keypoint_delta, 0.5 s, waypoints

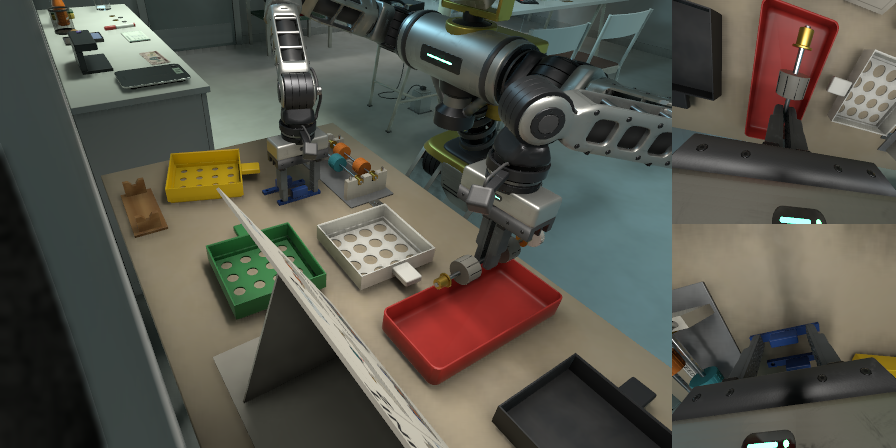R -60 498 769, 0 100 0, -85 0 -53, 60. L 219 391 451, 0 100 0, -56 0 83, 5. Base. Camera 520, 2 61 80, 100 -3 0

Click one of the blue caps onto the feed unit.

R501500500449500468550500531 L500500500503499496497499504 B500500500
